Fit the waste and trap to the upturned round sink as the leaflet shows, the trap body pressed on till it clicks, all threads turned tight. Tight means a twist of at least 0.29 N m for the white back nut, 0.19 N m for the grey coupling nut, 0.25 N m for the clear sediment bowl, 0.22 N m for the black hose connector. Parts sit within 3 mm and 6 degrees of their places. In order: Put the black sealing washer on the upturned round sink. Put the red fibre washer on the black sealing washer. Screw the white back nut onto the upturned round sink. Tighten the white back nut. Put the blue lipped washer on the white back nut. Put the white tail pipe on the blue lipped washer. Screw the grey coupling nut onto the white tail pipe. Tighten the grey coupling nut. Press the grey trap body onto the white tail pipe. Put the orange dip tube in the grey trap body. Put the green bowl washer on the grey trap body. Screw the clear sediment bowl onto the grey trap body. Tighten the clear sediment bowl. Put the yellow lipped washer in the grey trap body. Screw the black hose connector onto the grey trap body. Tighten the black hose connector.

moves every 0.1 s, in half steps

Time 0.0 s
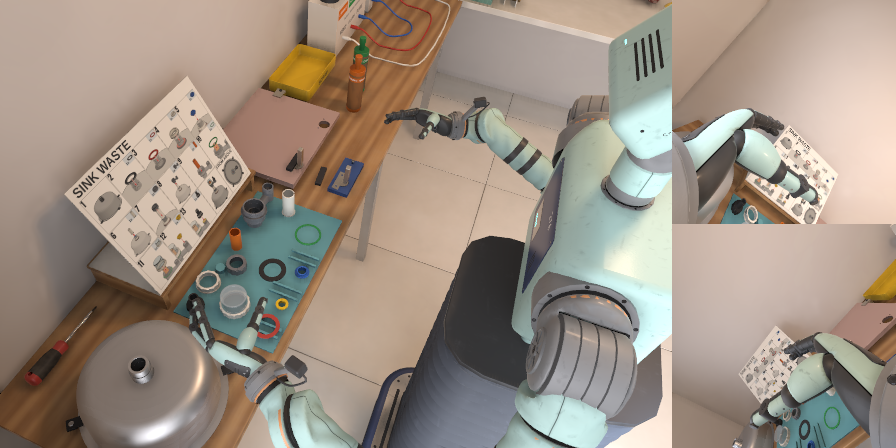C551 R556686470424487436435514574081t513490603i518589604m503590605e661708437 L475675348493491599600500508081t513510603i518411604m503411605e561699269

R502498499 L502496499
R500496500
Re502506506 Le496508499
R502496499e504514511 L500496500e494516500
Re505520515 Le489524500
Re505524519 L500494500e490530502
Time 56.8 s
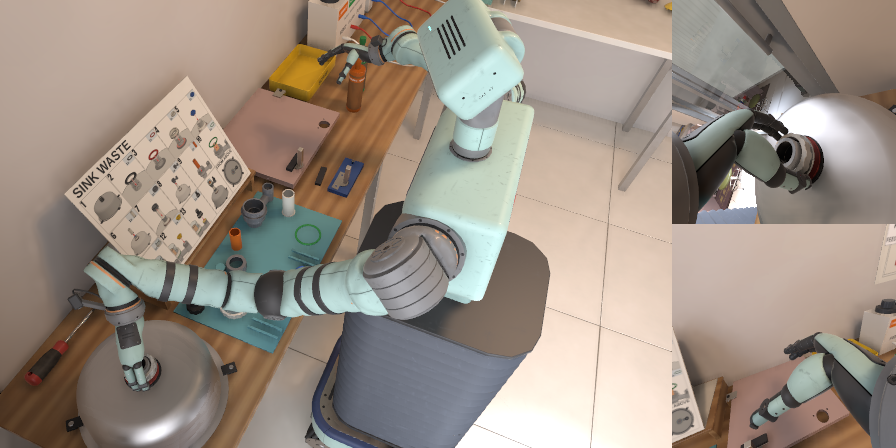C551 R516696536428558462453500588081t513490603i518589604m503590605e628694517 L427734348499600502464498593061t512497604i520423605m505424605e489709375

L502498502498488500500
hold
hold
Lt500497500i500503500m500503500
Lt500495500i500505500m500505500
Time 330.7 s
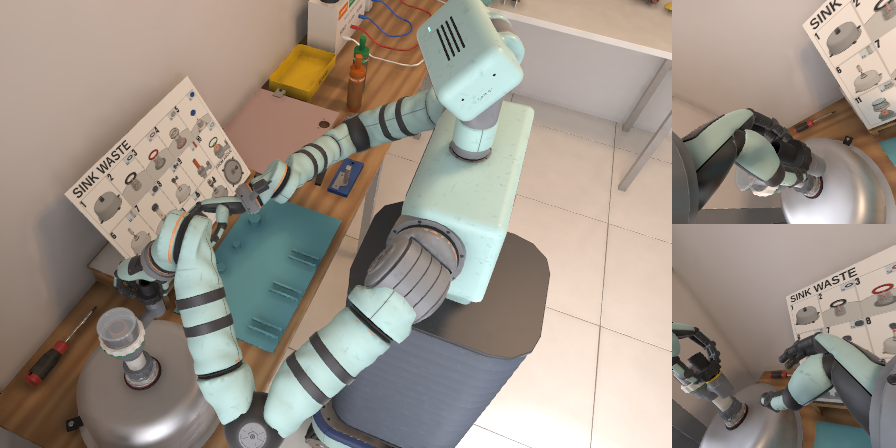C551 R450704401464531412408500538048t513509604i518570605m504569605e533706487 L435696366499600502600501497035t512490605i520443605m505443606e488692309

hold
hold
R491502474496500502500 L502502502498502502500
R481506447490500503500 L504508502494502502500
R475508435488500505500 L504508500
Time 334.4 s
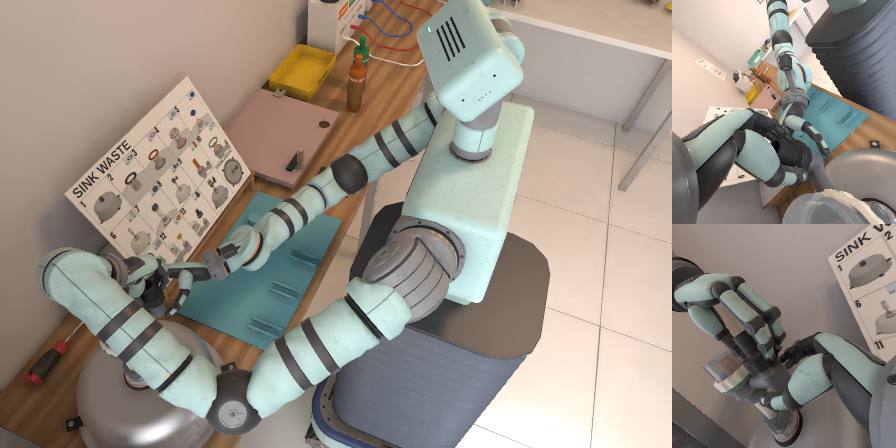C551 R436710367463514408407500538048t513509604i518570605m504569605e526703450 L437699368501600502457502410034t512490604i521444605m505444606e480686316

L500496492496496502500t500492500i499504499m500504499
L500498492496492502500t500501500i500499500m500499500
L502498496498486500500t500502500i500499500
L502498498500470500500t501502500i500499500m500499500
L502498498500450500500t501502500i500498500m500499500
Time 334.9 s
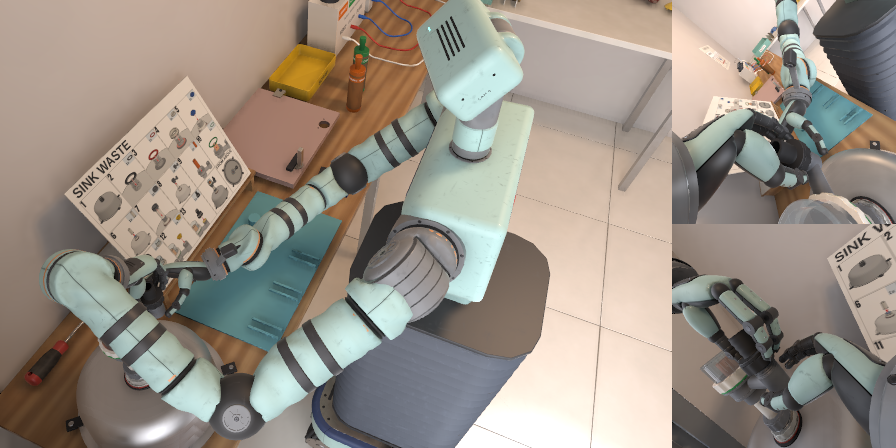C551 R436710367463514408407500538048t513509604i518570605m504569605e526703450 L436698367500600500470500405039t512492605i521441606m505441607e482687314

L502498500500430500500t501504500i500493500m500494499e531540486
L504496502500416502500t500506500i499487499m500486498
R504496502 L504496500500410502500t500502500m500485497e535532480
L502496500500410500500t500499500i499494500m500491499
L502496502500410500500t500496500m500499500e523510481
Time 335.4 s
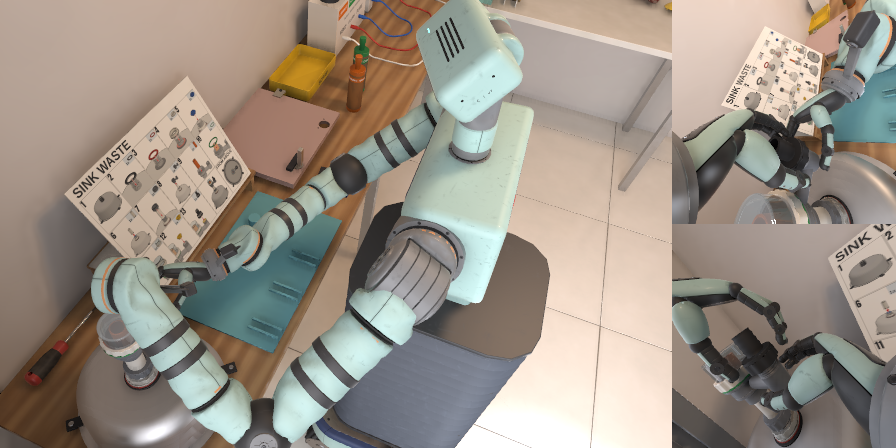C551 R436710367463514408407500538048t513509604i518570605m504569605e526704450 L436699367500600500538500408056t513497605i520429605m505427605e491695308

L504496502500410502500t500496500i500501500m500503501
L504496502500410502500e505486486
L502498502500410500500
L502496502502408500500e476458497
L504496502500408500500
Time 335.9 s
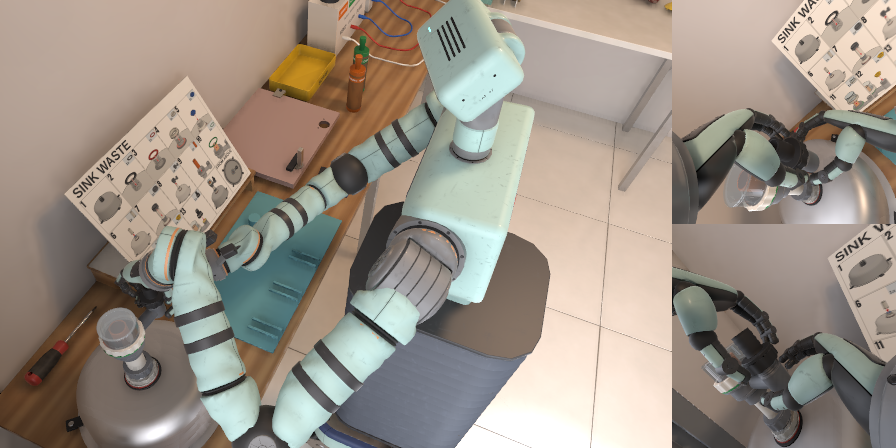C551 R436710367463514408407500538048t513509604i518570605m504569605e526703450 L436699367500600500598500478051t513493605i520429605m505429605e490689304

L504496504500410500500e455434516
L502496504500412500500
L502494502500422500500e455402520
L502494500502434502500e465398518
L502494498502460502500
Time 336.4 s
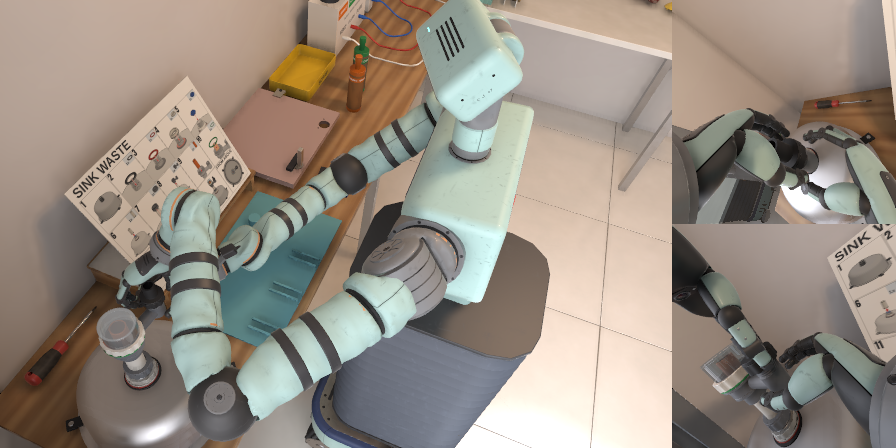C551 R436710367463514408407500538048t513509604i518570605m504569605e526703450 L436699367500600500585500552051t513492605i520429605m505429605e478665309

hold
hold
hold
Lt500498500i500503500m500503500
Lt500496500i500505500m500505500
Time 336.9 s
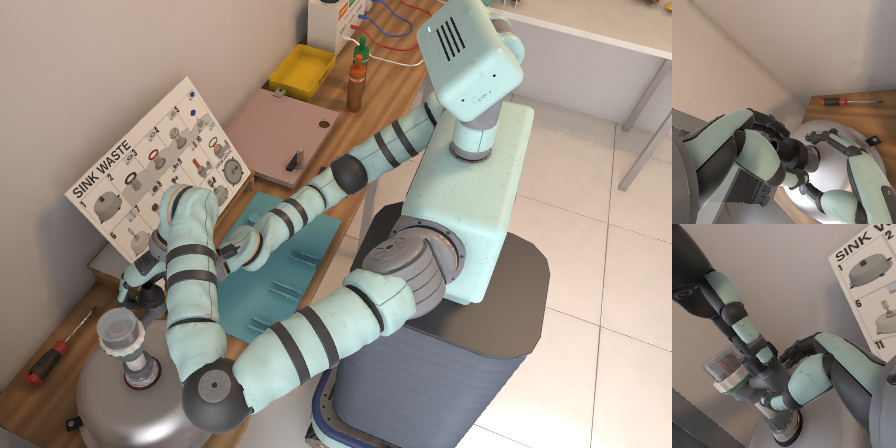C551 R436710367463514408407500538048t513509604i518570605m504569605e526703450 L436699367500600500582500557050t513492605i520430605m505430606e478663309

Lt500496500i500505500m500505500
Lt500496500i500505500m500505500
Lt500496500i500505500m500505500
Lt500496500i500505500m500506500
Lt500496500i500505500m500501500
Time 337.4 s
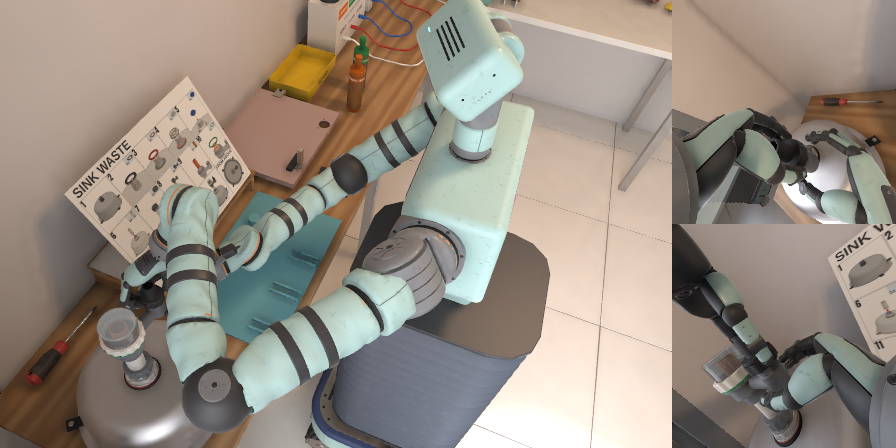C551 R436710367463514408407500538048t513509604i518570605m504569605e526703450 L436699367500600500582500557038t513488605i520437605m505436606e478663309

Lt500501500i500505500
Lt500496500i500501500m500503499
Lt500491498i499502499m500506498
L504498502500504500500t501489498i499503499m500506498
L504498502500524500500e511512487
L504498502500546500500t500490499i500505500m500507499
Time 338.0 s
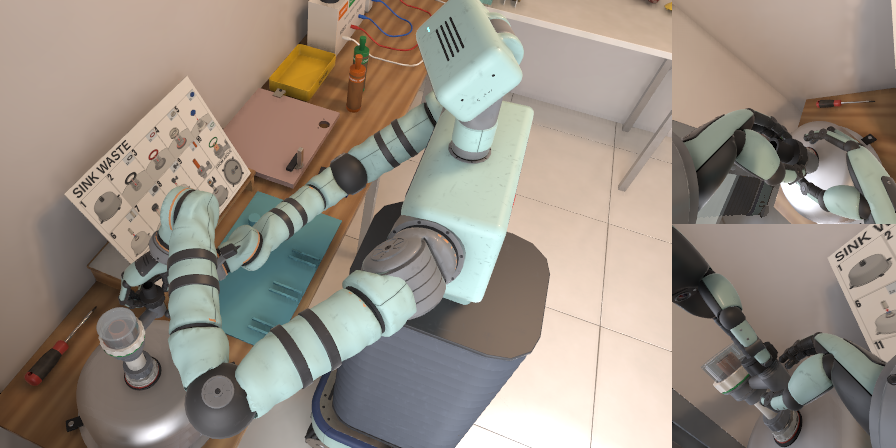C551 R436710367463514408407500538048t513509604i518570605m504569605e526703450 L436699367500600500589500546035t514486604i520438605m505437605e479664308

L504498502500570500500
L504498500500586500500t499489498i499506499
L504498500500592500500t500487498m500507498e552544455
L504498500500594500500t500486498i499506499m500508498
L502498500500594500500e537540476
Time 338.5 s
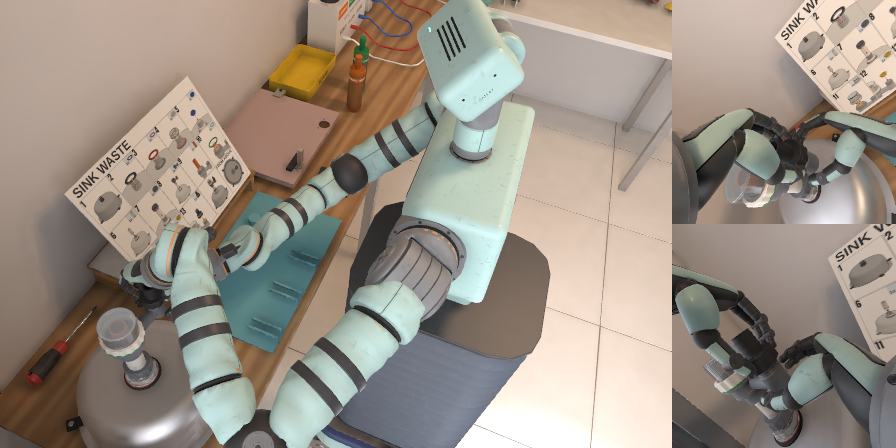C551 R436710367463514408407500538048t513509604i518570605m504569605e526703450 L436699367501600500597499474035t514486604i520439605m505438605e491674297

L502498500502594500500
L502498502502594500500e510538505
L502498500500594500500
L502498500500594500500e481522527
L502498502502594498500t498486498
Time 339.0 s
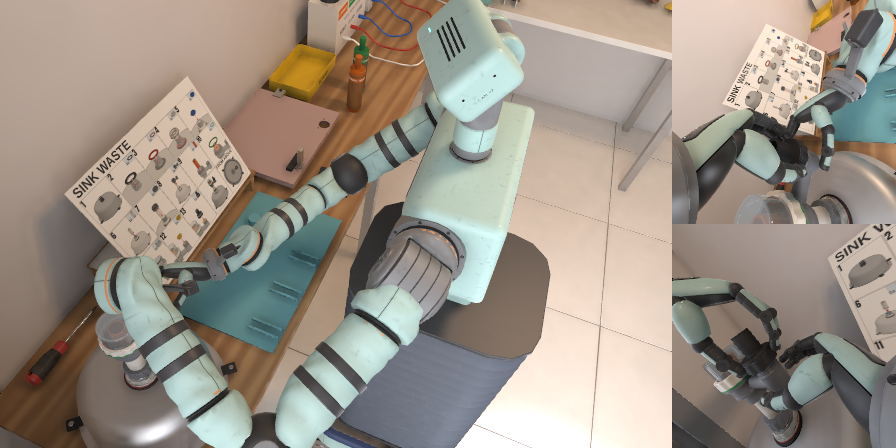C551 R436710367463514408407500538048t513509604i518570605m504569605e526703450 L436699367500600500531500405035t514486605i520439606m505438606e492682299

L502500502500594498500
L502498502500592500500
L502498500500582500500e458488546
L502498500500566500500
L502498502500538500500
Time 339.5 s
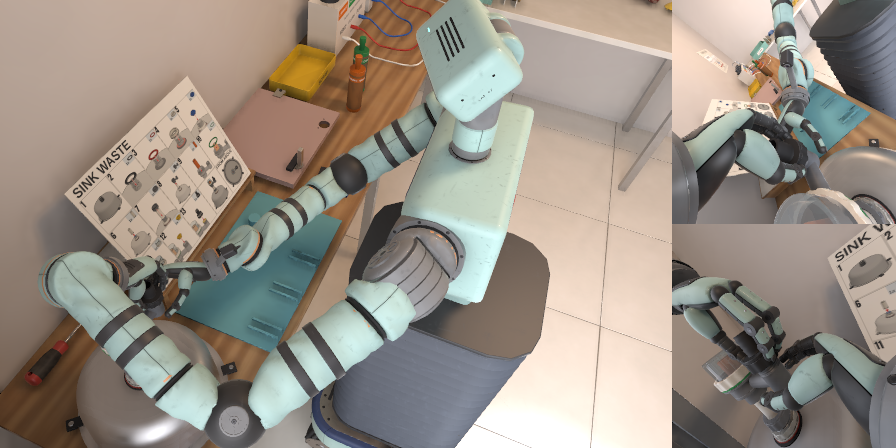C551 R436710367463514408407500538048t513509604i518570605m504569605e526703450 L436699367499600501460500408035t514486605i520439606m505438606e482679309

L502498502498514498500
L504498500
L504498500500500500500
hold
Lt499490498i499505499m501506498
L502498500500498500500t500496500i500502500m500502500
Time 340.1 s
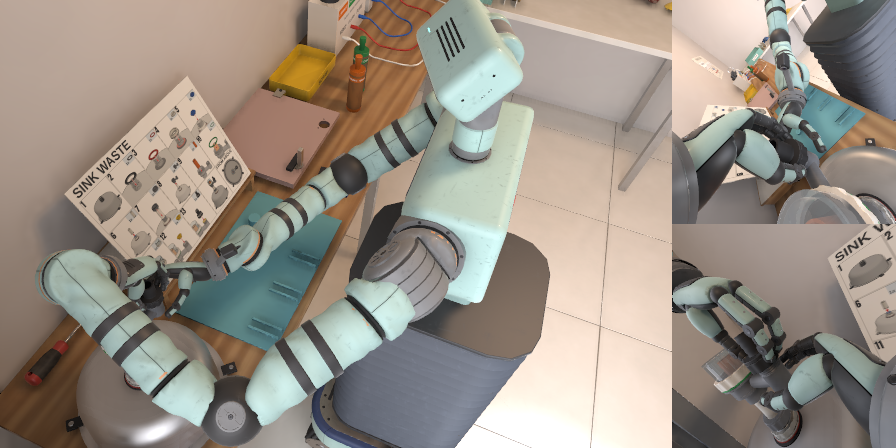C551 R436710367463514408407500538048t513509604i518570605m504569605e526703450 L436699367500600500457500410035t513486605i520439606m505438606e481679310

Lt500501500i500499500m500499500
L502498500500494500500t500501500i500499500
L502498500500486500500t500502500i500498500m500498500
L502496502500468500500t500502500i500498500m500498500
L504496502500450500500t500506500i500492500m500494500
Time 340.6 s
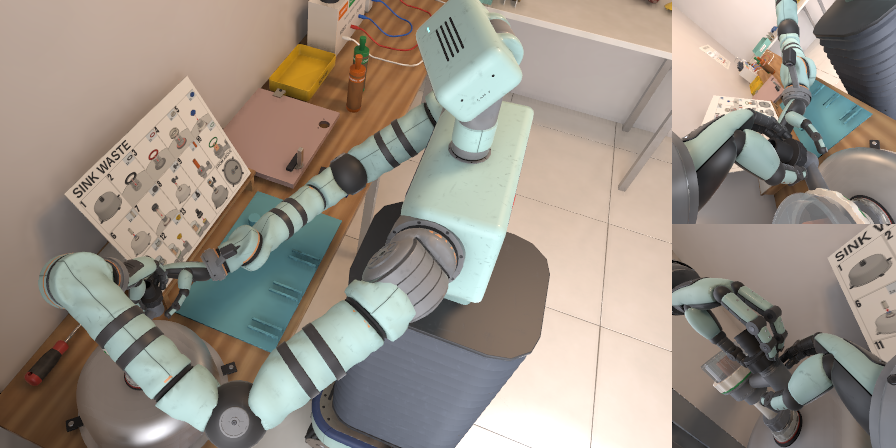C551 R436710367463514408407500538048t513509604i518570605m504569605e526703450 L436699367500600500466500406039t513488605i520437606m505435606e483680308

L506496500500432500500m500493500e534520468
L504496500500416500500t500503500m500495500
L504496502500410502500
L504496502500410502500e534496466
L502498502500410500500m501500500
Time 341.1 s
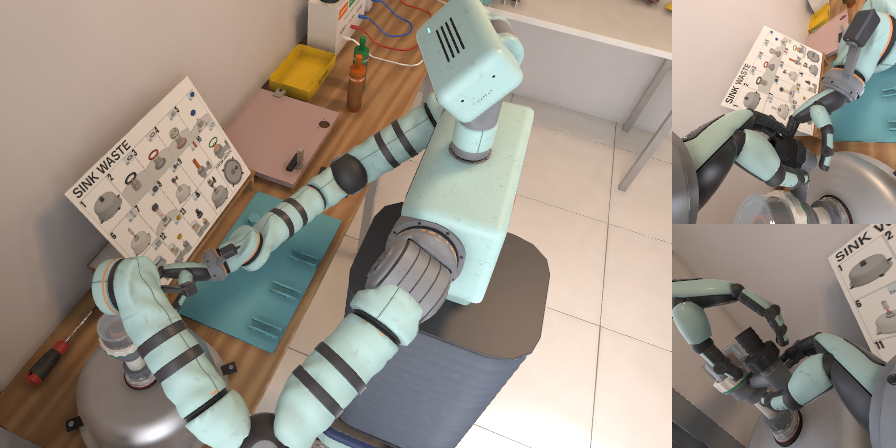C551 R436710367463514408407500538048t513509604i518570605m504569605e526703450 L436699367500600499546499411051t513493605i520429606m505429606e493681298

L502496502500410500500m501500499e511480483
L504496502500410502500
L502496502500410502500
L502496502502410500500e471468519
L502496502502408500500
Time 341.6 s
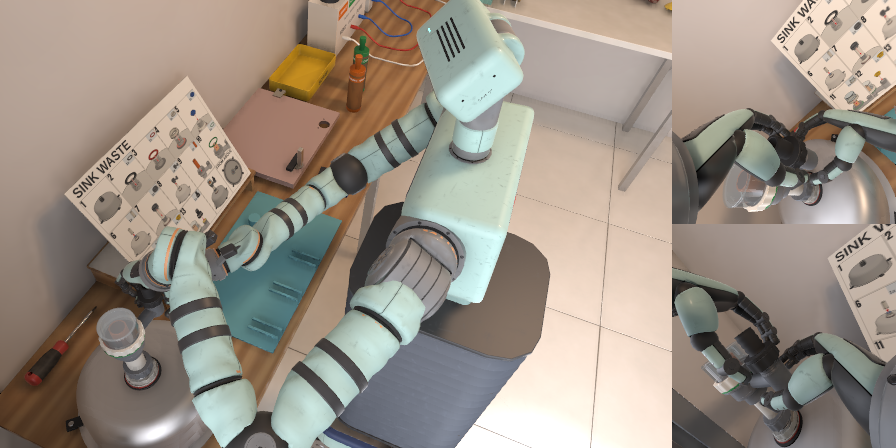C551 R436710367463514408407500538048t513509604i518570605m504569605e526703450 L436699367500600499595499469051t513493605i520429606m506429605e491672297

L502496502500408500500
L502496502500410500500
L504496502500420500500
L504494502498436500500
L502494500498464500500
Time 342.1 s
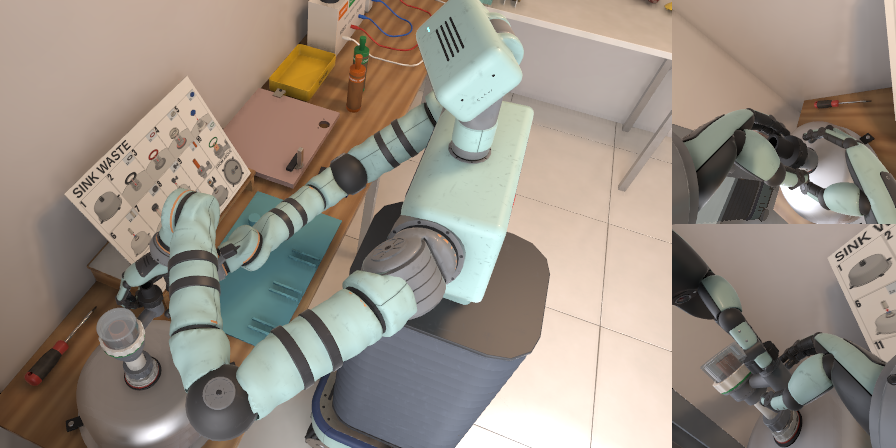C551 R436710367463514408407500538048t513509604i518570605m504569605e526703450 L436699367500600500585500552051t513493605i520429606m506429605e479662308

L502496500500488500500
L504496500
hold
Lt500498500i500502500m500503500
Lt500495500i500504500m500505500
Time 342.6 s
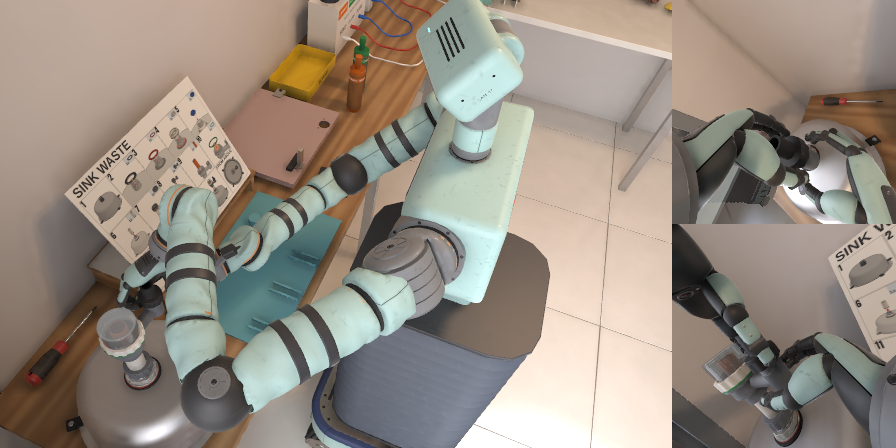C551 R436710367463514408407500538048t513509604i518570605m504569605e526703450 L436699367500600500582500557050t513492605i520430606m506430605e478660309

hold
Lt500496500i500505500m500505500
Lt500496500i500506500m500505500
Lt500496500m500505500
Lt499496500i500506500m500499500
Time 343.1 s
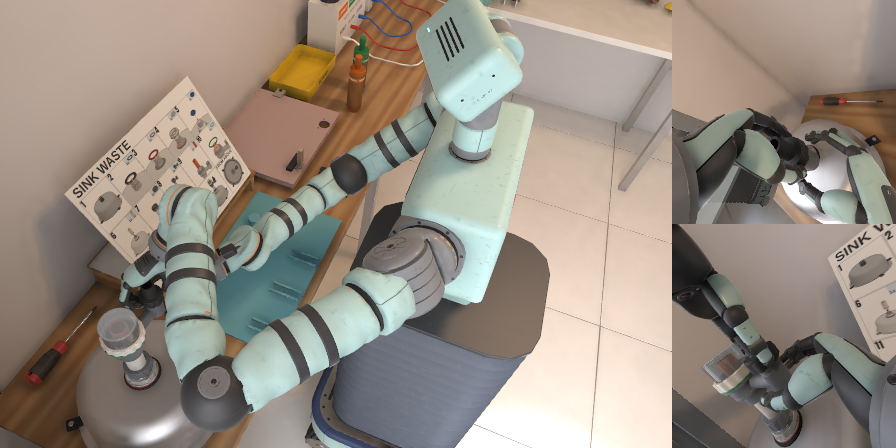C551 R436710367463514408407500538048t513509604i518570605m504569605e526703450 L436699367500600500582500557038t513487605i520436606m506436605e478661309

Lt500498500i499503500m500501500
Lt500493499i499504499m499504499
Lt501490499i499506499m499505499
L504498502500504500500
L504498502500522500500t501490498i499507499m500506499
L504498502500546500500t500490498
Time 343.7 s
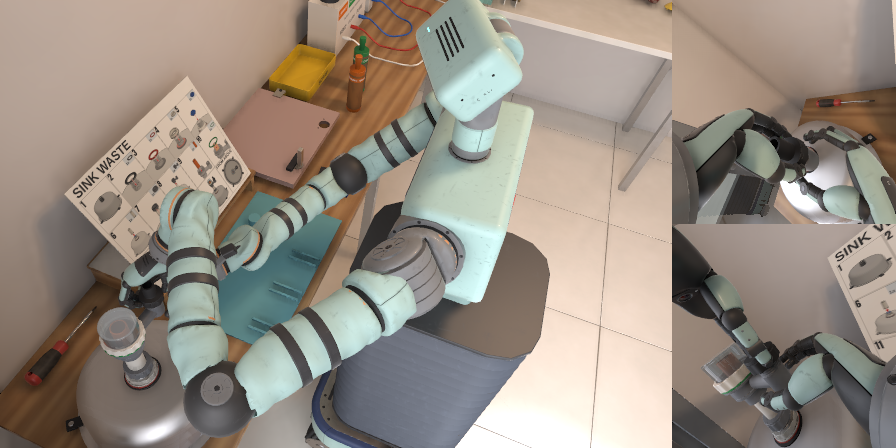C551 R436710367463514408407500538048t513509604i518570605m504569605e526703450 L436699367501600500589499546036t514485605i520437606m505437605e479662308

L506498502500570500500t500489498i499508499
L506496500500586500500t500488497i500509498m500507498
L504496502500594500500t500486497i500510498
L504496502502594502500
L504496502502594502500e542530468
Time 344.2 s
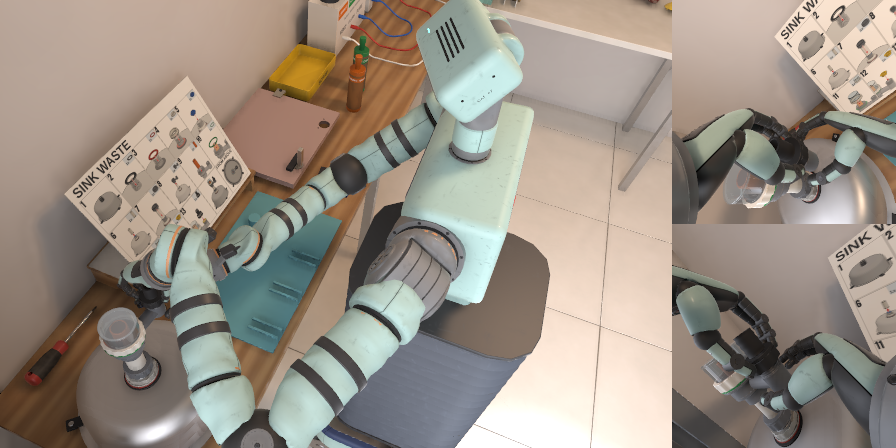C551 R436710367463515408407500538048t513509604i518570605m504569605e526703450 L436699367501600499594499466035t513485604i521438606m505437605e491670296

L504496502502594500500
L502498502500594500500e510536501
L502496502500594500500
L502496502500594500500e481526525
L502498502500594500500
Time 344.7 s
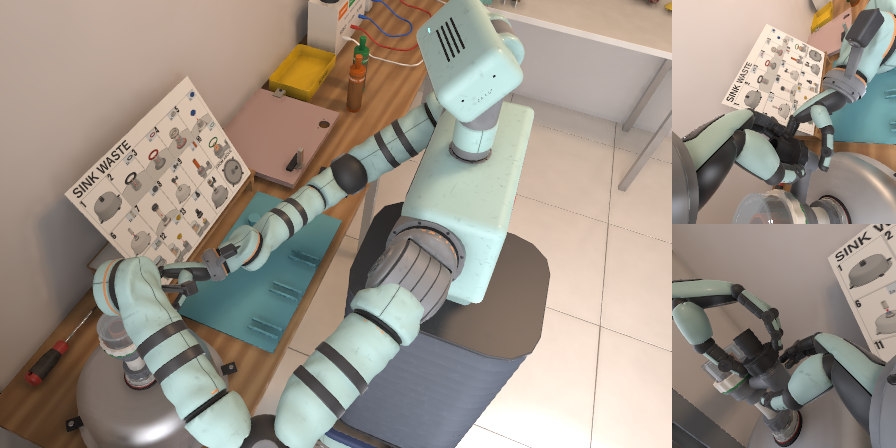C551 R436710367463514408407500538048t513509604i518570605m504569605e526703450 L436699367501600500532500405035t513485604i521438606m505437605e492678297

L504496502500594500500e460512546
L504496500500592502500
L502498502500582502500
L502496502498566500500
L502496500498538500500
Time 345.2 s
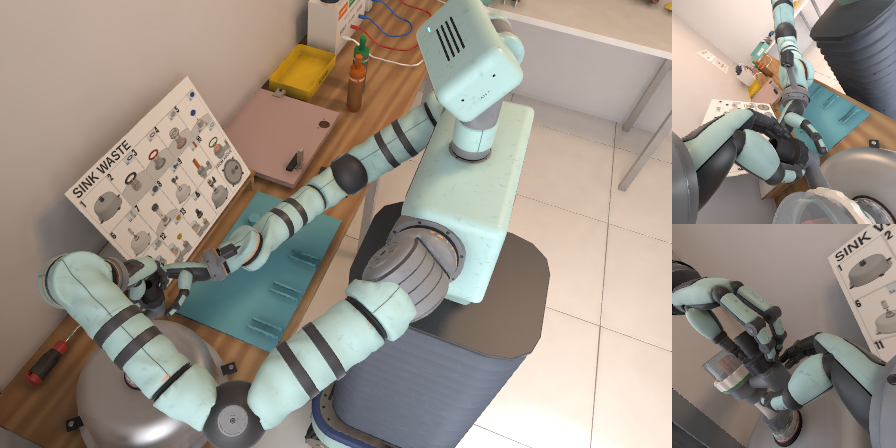C551 R436710367463514408407500538048t513509604i518570605m504569605e526703450 L436699367500600501460501408035t513486604i521438606m505437605e482677308

L502496500498514500500
Lt500488498i498507499m500505499
Lt500490499i499506499m500504499
Lt500493499i499505499m500503499
L504498502500498500500t500497500i500502500m500501500
L504498500500496500500t500501500i501500500m500499500
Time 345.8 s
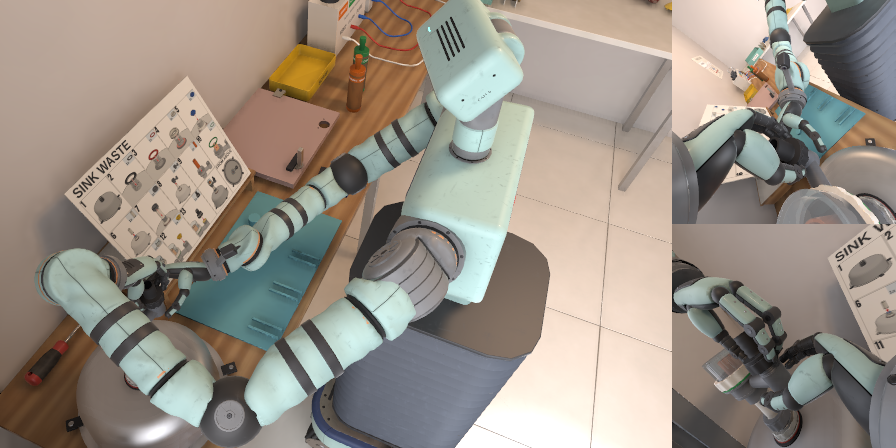C551 R436710367463514408407500538048t513509604i518570605m504569605e526703450 L436699367500600500458500409036t513486604i520438606m505437605e481677309

L504496500500492500500i500499500
L502496500500486502500t500502500i500498500m500498500
L502498500500470502500t500502500i500497500m500498500
L504498500500452500500t500505500i500493500m500494500
L504496502500432500500t500504500e534514466
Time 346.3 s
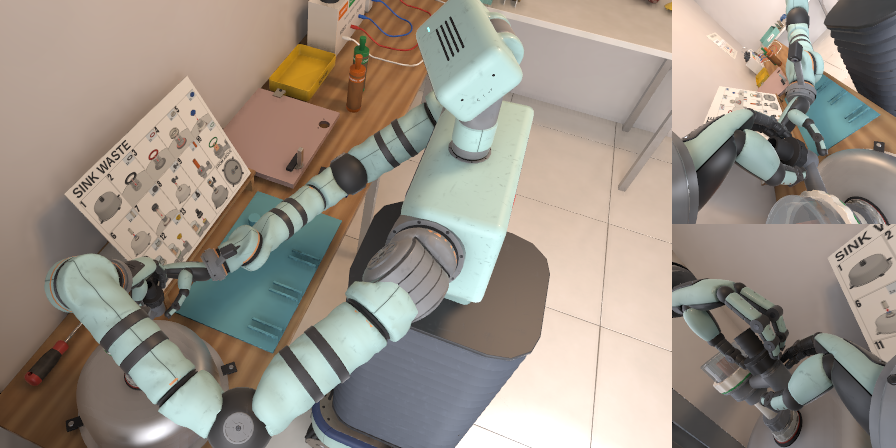C551 R436710367463514408407500538048t513509604i518570605m504569605e526703450 L436699367500600500481500402043t513489604i521434606m505434605e485678305

L504496502500416500500
L504496500500410500500
L504496500500410500500e534488464
L502496502500410502500i499500500
L502496504500410502500e511474483
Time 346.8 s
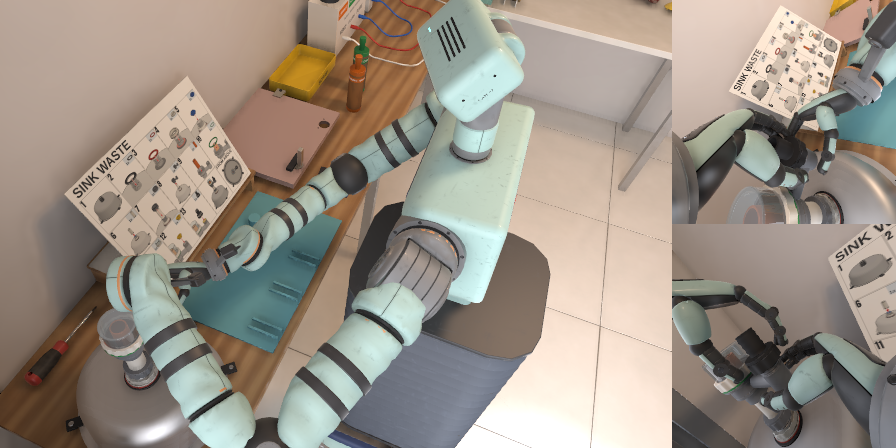C551 R436710367463514408407500538048t513509604i518570605m504569605e526703450 L436699367500600499561499420050t513492604i520430606m505430605e494675294

L504496504502410500500
L504498502502410500500
L502496500500408502500e471478521
L502496502500408502500
L502496502500408500500
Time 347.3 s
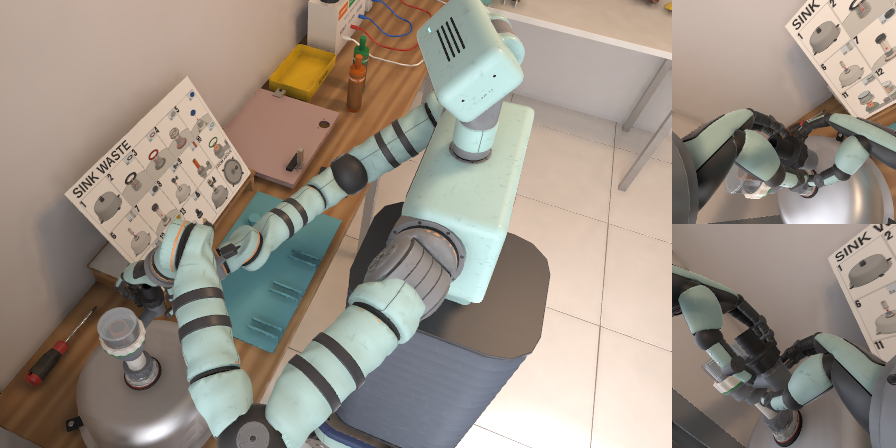C551 R436710367463514408407500538048t513509604i518570605m504569605e526703450 L436699367500600500600500495050t513492604i520430606m505430605e488668298

L502494502500410500500
L502494502498422500500
L502496502498436500500
L504496502500462500500
hold
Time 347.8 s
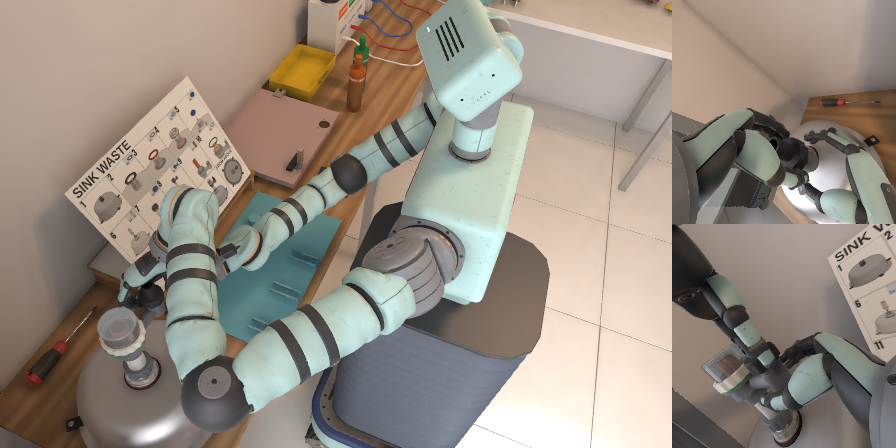C551 R436710367463514408407500538048t513509604i518570605m504569605e526703450 L436699367499600500583500556050t513492604i520430606m505430605e478660309

hold
hold
Lt500497500i500502500m500503500
Lt500495500i500504500m500505500
Lt500495500m500505500
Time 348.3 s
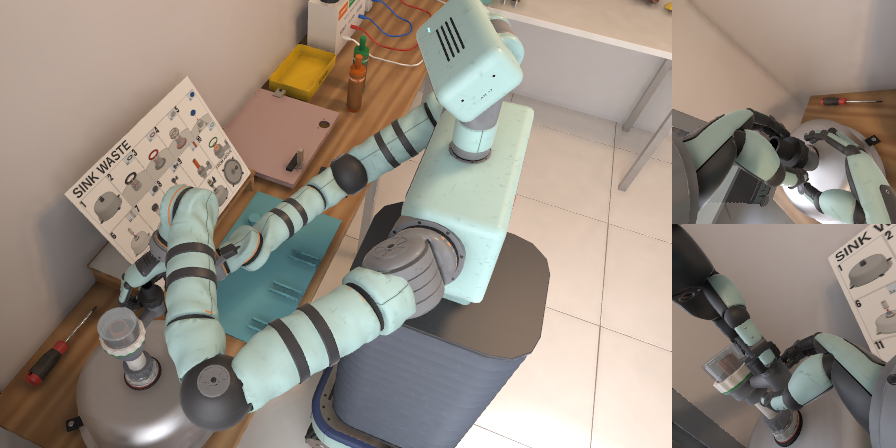C551 R436710367463514408407500538048t513509604i518570605m504569605e526703450 L436699367500600500582500557046t513490604i520431606m505432605e478660309

Lt500495500i500505500m500505500
Lt500496500i500505500m500505500
Lt500496500i500505500m500505500
Lt500501500i500506500m500500499
Lt500496499i500503499m500502499
Lt501490499i500504499m500504499
Lt501487498i500505499m500506499
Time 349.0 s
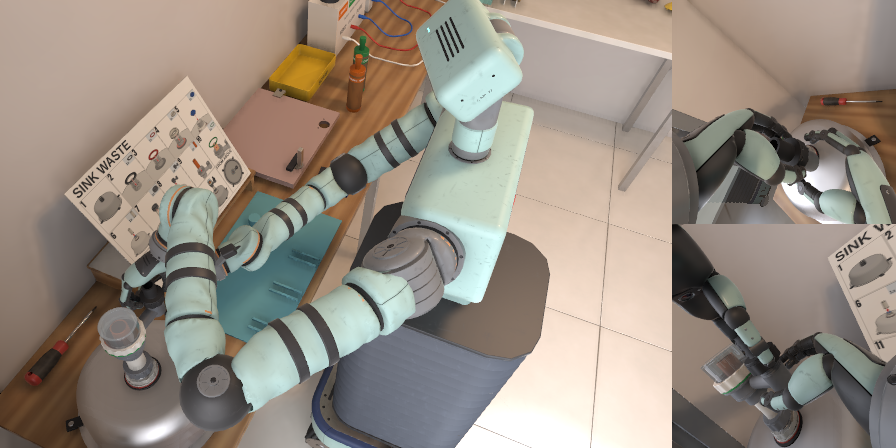C551 R436710367463514408407500538048t513509604i518570605m504569605e526703450 L436699367500600500582500557037t513486604i520437605m505437605e478660309

L504496502500504500500t501490499i500504499m500504499
L504496502500522500500i499506499m500505499
L504496500500546500500e526538469
L504496500500570500500
L504498500500586500500t500490498m500506499
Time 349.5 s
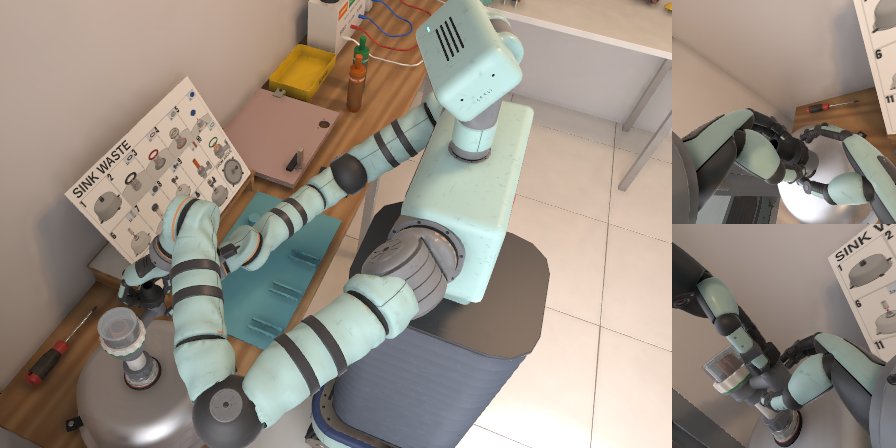C551 R436710367463514408407500538048t513509604i518570605m504569605e526703450 L436699367501600500596499527036t514485604i520437605m505437605e483666303

L504498500500592500500t499488498i499507499e551532453
L504496502500594500500t499487498
L502496502502596500500t499486498m500507498
L502496502502594500500e527530483
L502498500502594502500
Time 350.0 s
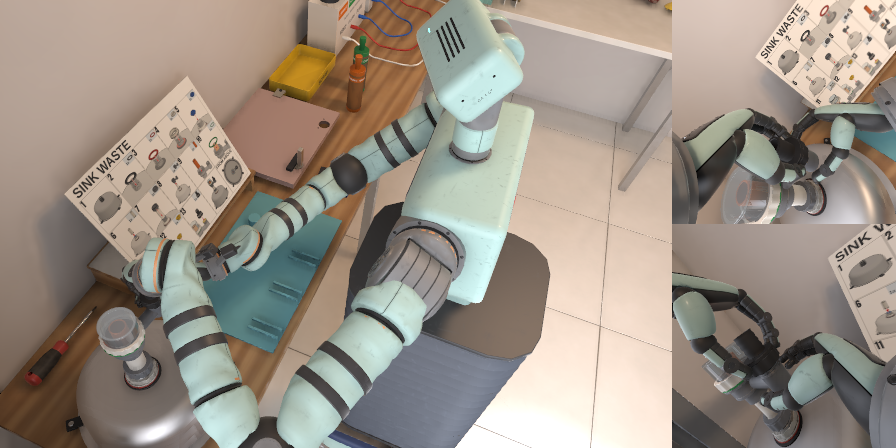C551 R436710367463515408407500538048t513509604i518570605m504569605e526703450 L436699367501600499581499442035t513485605i520437605m505438605e494673294

L502498500502594500500e495536514
L502498502500594500500
L502498502500594500500
L502496502500594500500e460510546
L504496502500592500500
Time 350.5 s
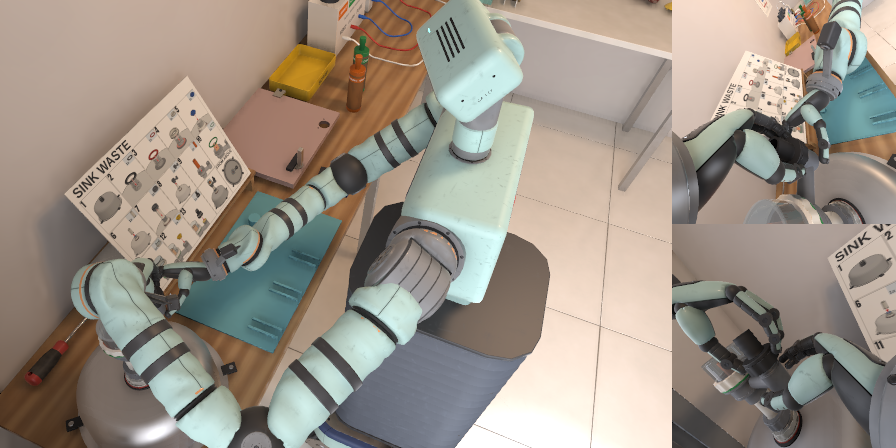C551 R436710367463514408407500538048t513509604i518570605m504569605e526703450 L436699367500600500505500400035t513485605i520437605m505438605e488679301

L504498502500582500500
L504496502498566500500
L502496502498540500500
hold
hold
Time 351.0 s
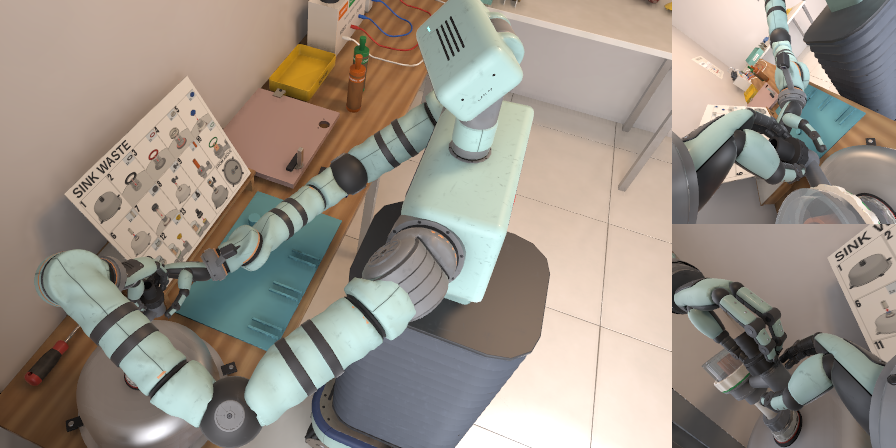C551 R436710367463514408407500538048t513509604i518570605m504569605e526703450 L436699367500600500457500410035t513485605i520437605m505438605e481676309

hold
Lt500493499i500504499m500503499
L504498500500496500500t501500500i500500501m500501500
L504498500500492500500t500501500i500499500m500499500
L504496500500486500500t500502500i500498500m500498500
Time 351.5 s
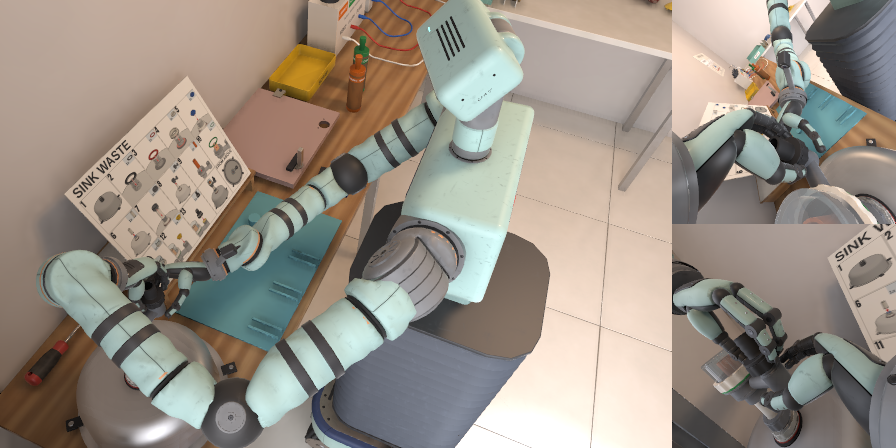C551 R436710367463514408407500538048t513509604i518570605m504569605e526703450 L436699367500600500460500408037t514487605i520436606m505437605e482677308

L504496502500470500500t500502500i500498500m500498500
L502498502500452500500t500503500i500497500m500497500e523516475
L504496500500432500500t500505500i500494500m500494500
L504496500500416502500
L504496502500410502500e540498460
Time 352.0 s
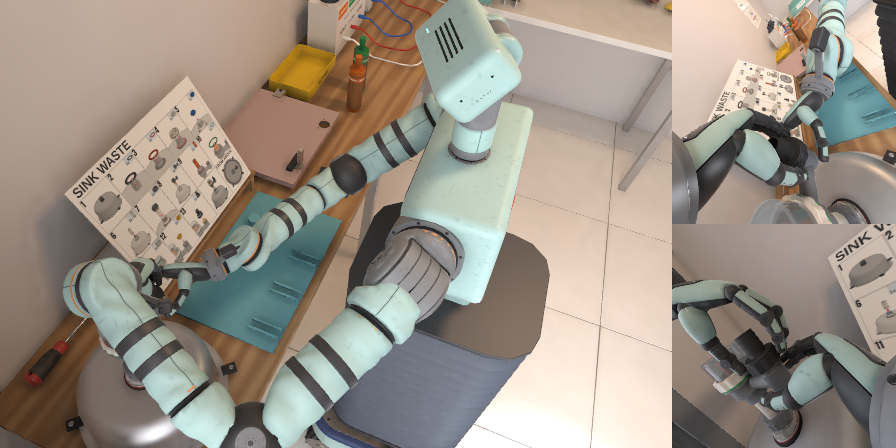C551 R436710367463515408407500538048t513509604i518570605m504569605e526704450 L436699367501600499504499400046t513491605i520432606m505432605e489678299

L504496502500410500500t500501500
L502496502500410500500e523478473
L502498502500410502500
L504496502500410502500e498470494
L504496502502410500500
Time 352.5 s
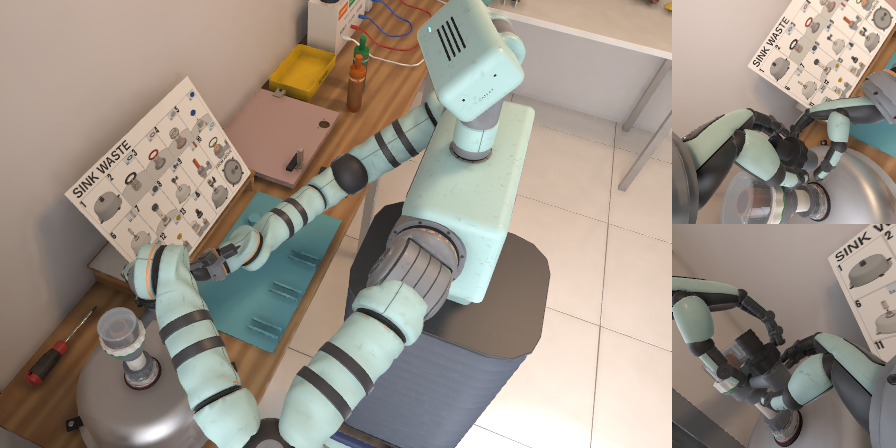C551 R436710367463514408407500538048t513509604i518570605m504569605e526703450 L436699367501600499584499446050t513492605i520429606m505430605e494671293

L502496502502408500500
L502496502500408502500
L502496502500408502500
L502496502500410500500
L502494502498422500500
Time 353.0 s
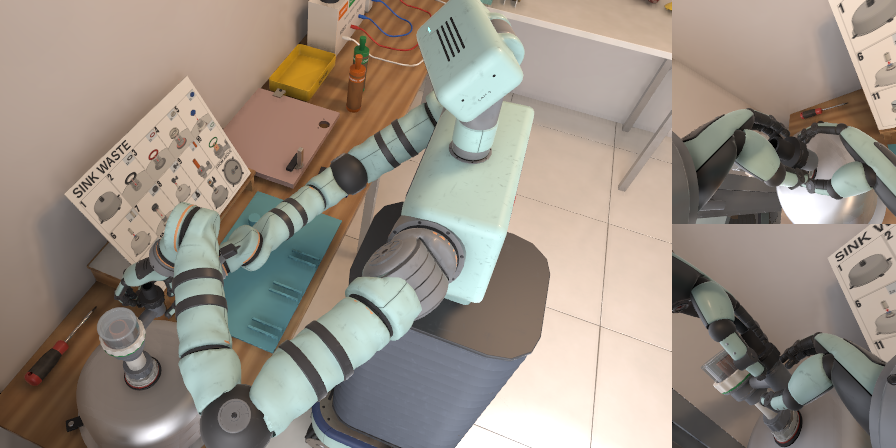C551 R436710367463514408407500538048t513509604i518570605m504569605e526703450 L436700367500600501598500521050t513492605i520429606m505430605e483664303

L502494502498436500500
L504496502500462500500
hold
L504496500
hold
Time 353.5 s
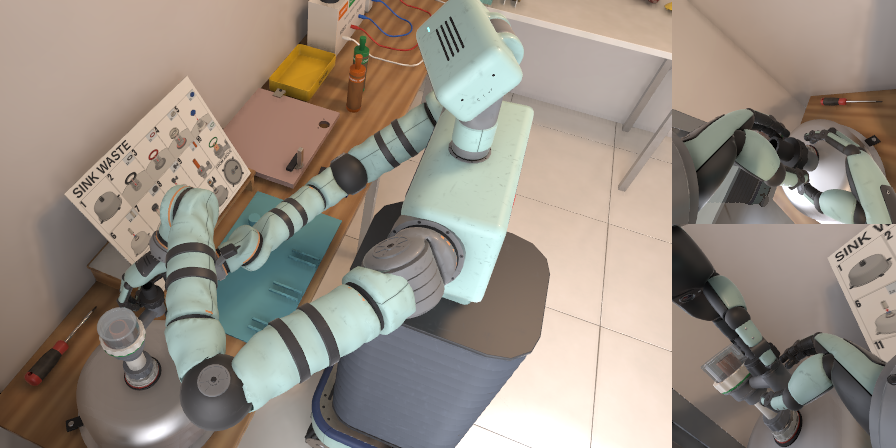C551 R436710367463514408407500538048t513509604i518570605m504569605e526703450 L436699367500600500582500557050t513492605i520429606m505430605e478660309

Lt500497500i500502500m500503500
Lt500495500i500504500m500505500
hold
Lt500495500i500504500m500505500
Lt499496500i500505500m500505500
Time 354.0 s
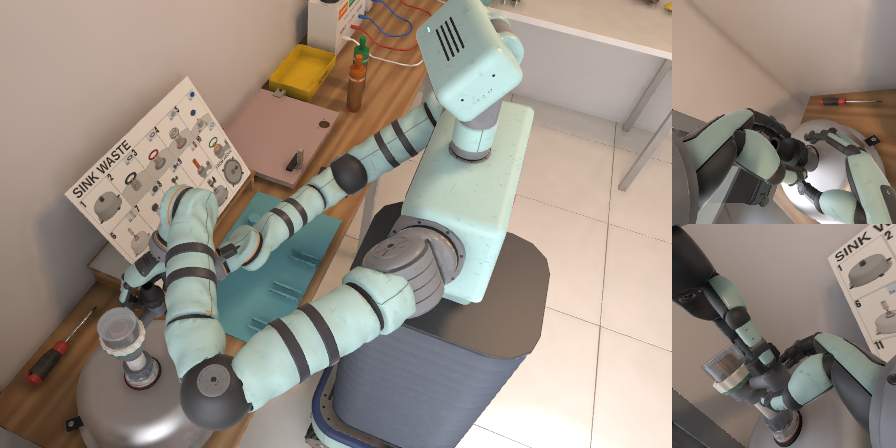C551 R436710367463514408407500538048t513509604i518570605m504569605e526703450 L436699367500600500583500556041t513488605i520433606m505434605e478660309

Lt499496500i500505500m500505500
Lt500501500i500506500m500501500
Li500506500
Lt500496499i500502499m500502499
Lt500490499i499503499m500505499
L504496502500504500500
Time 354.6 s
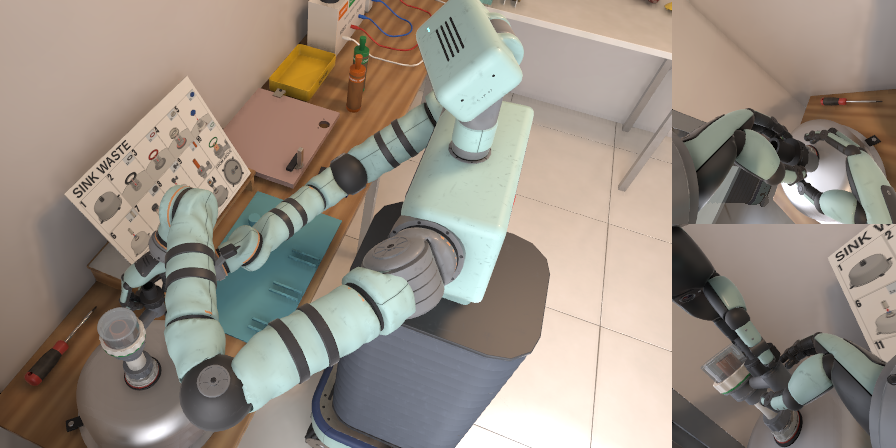C551 R436710367463514408407500538048t513509604i518570605m504569605e526703450 L436699367500600500583500557037t513487604i520438605m505437605e478660309

L504496502500522500500t500490499i499504499m500505499e511526487
L504498502500546500500t500490498i500505499
L504498500500570500500
L504496500500586500500t500489498m500506498
L504496500500592500500t500487498i499506499
